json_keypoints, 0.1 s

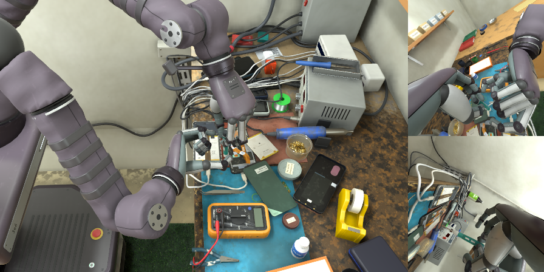R 663 -35 931, 90 41 -15, -42 91 1, 40, tips 15 3 134, 15 81 135, 7 35 80, -9 32 70, -22 32 62. L 673 -31 958, 1 0 -100, -50 86 0, 4, tips 15 -32 139, 24 -50 140, 6 -52 140, -9 -29 61, -22 -33 54. Camera 605 -506 1549, 3 63 -78, 100 -4 1
{"right": {"points": [555.5, -84.9, 949.0, 675.8, -62.7, 930.5, 650.6, -7.9, 931.0], "thumb": [15.1, 2.8, 133.7], "index": [15.3, 81.5, 134.8], "middle": [6.8, 34.7, 79.8], "ring": [-8.9, 32.1, 70.0], "little": [-22.4, 32.0, 62.0]}, "left": {"points": [671.3, -31.2, 1077.7, 666.5, -20.4, 957.7, 678.7, -41.4, 957.8], "thumb": [15.3, -31.9, 139.2], "index": [23.9, -50.1, 140.2], "middle": [6.3, -52.3, 140.3], "ring": [-8.8, -29.1, 61.4], "little": [-22.0, -33.4, 54.1]}}

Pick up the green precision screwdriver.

{"right": {"points": [528.2, -88.5, 959.7, 647.0, -73.6, 928.6, 626.8, -17.4, 936.4], "thumb": [14.3, 2.6, 133.6], "index": [15.3, 81.4, 134.9], "middle": [6.9, 34.7, 80.0], "ring": [-8.9, 32.2, 69.4], "little": [-22.4, 32.1, 61.8]}, "left": {"points": [668.2, -26.1, 1078.1, 664.5, -17.1, 958.0, 674.6, -34.4, 958.1], "thumb": [16.0, -40.7, 137.0], "index": [22.5, -46.3, 138.5], "middle": [6.1, -47.6, 138.0], "ring": [-8.8, -29.0, 61.4], "little": [-22.0, -33.2, 54.6]}}
